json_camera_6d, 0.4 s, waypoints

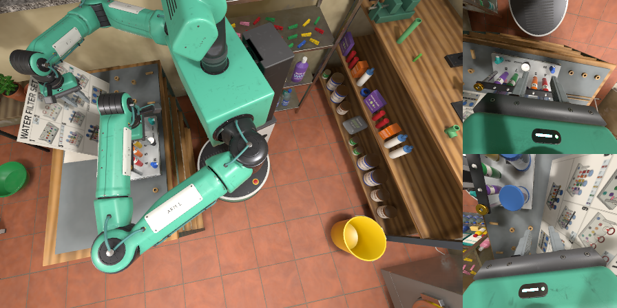R -607 -211 825, 1 32 95, -89 43 -13, 37. L -317 -69 771, 1 31 95, 18 93 -31, 46. Base. Camera 1836, -1 -31 -95
{"right": {"position": [-0.607, -0.211, 0.825], "rotation": [0.449, 0.845, -0.288, -0.893, 0.430, -0.131], "gripper": 0.037}, "left": {"position": [-0.317, -0.069, 0.771], "rotation": [0.983, -0.177, 0.043, 0.181, 0.933, -0.312], "gripper": 0.046}, "base": [0.000, 0.000, 0.000]}

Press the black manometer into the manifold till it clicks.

{"done": true}
